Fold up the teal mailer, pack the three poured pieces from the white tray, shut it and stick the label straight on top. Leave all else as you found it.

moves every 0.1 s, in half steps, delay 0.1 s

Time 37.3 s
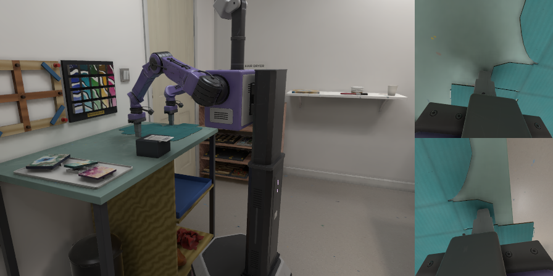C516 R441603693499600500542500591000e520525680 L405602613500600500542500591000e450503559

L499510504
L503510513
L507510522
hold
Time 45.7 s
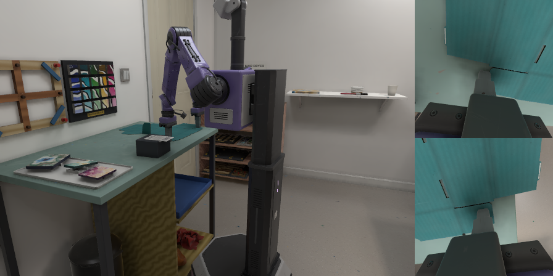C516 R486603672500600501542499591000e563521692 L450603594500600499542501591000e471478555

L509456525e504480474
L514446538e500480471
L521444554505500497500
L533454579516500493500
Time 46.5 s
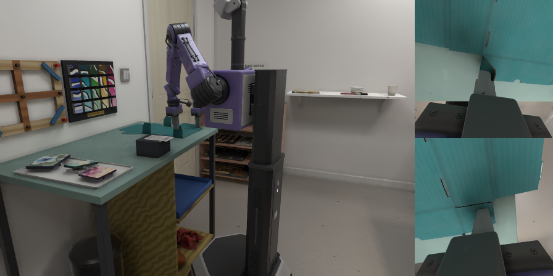C516 R487603672500600501542500591000e563521692 L459592614507599514542484589000e471475550

R514490530 L514562536
R520492546 L505550513505500497500
R522500546 L503534503
R514508530
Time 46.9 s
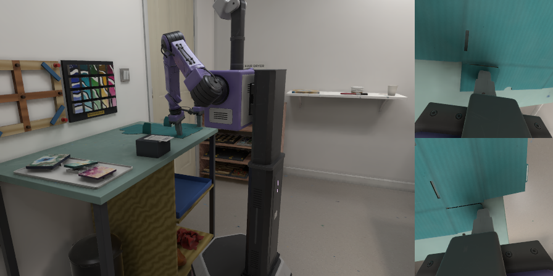C516 R489602678500600500542500591000e567521692 L462601621511597523541475588000e465483555

R503512513 L500514498
R496512499
R494510492
R491506486
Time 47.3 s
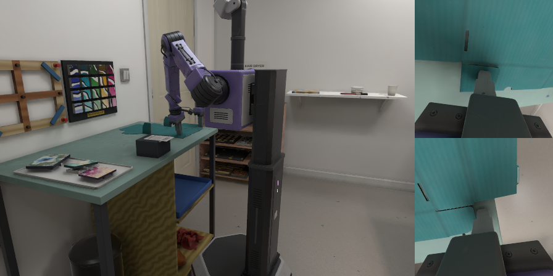C516 R490603680500600500542500591000e569522692 L462601621511597524541474587000e464483555

R490506481
R491506484
R494504488
R494496490
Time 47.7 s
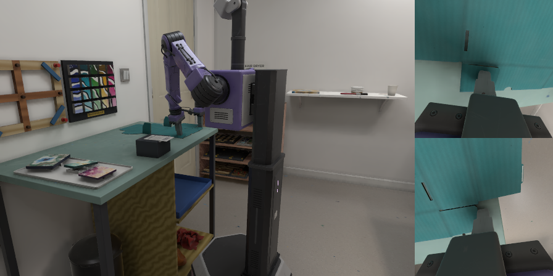C516 R490603679500600501542499591000e567522692 L462601621511597524541474587000e464483555

R492486488
R491470486
R488456479
R483446465e492486498
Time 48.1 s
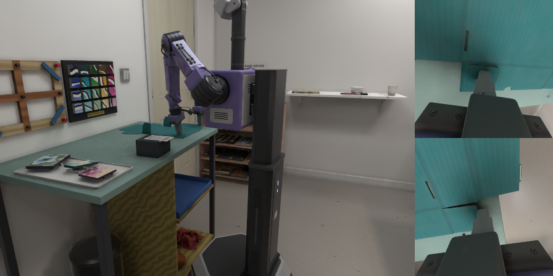C516 R489600678501600501542498591000e567521692 L462601621511597523541474588000e464483555

R475444449496500501500e484480498
R464456424485500505500e476482499
R454478404473500510500e471492500
R450516396464500516500e471510502
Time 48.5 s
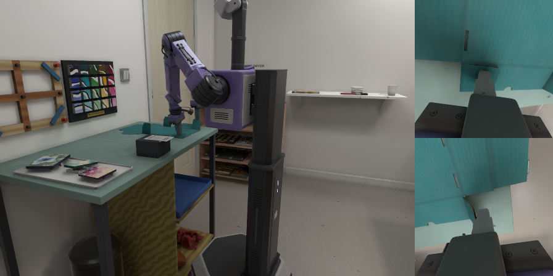C516 R485590668499600497542503591000e565517691 L462601620510597523541474588000e464483555

R454538406463500518500e474524504 L502508502
R467558435473500512500 L500482500
R483562465486500507500 L497450493498500502500
R494552488 L491428477491500504500
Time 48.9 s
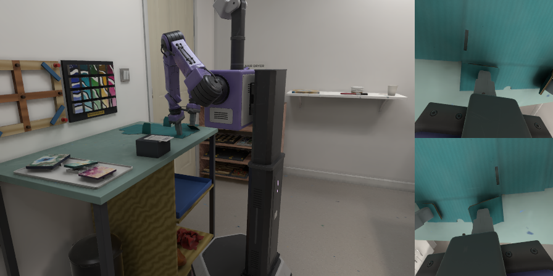C516 R477597653491597478541524588000e559520692 L462599620511597523541475588000e465483555

R501534494 L484426462484502507540
R502518498 L484442460484510509540
R502512498 L487458468486522509540
R504484501 L490478481490538508540
